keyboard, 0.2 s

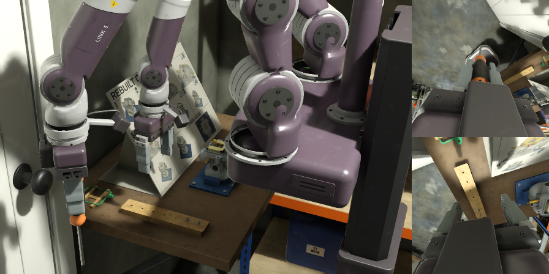R -100 708 1178, 2 100 0, 50 -1 87, 84. L -207 572 808, 1 100 0, -24 0 97, 32. Base. Camera 852, 1 48 88, 100 -3 0

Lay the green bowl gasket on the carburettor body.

R> a40 f19 s1 q8 L> x9
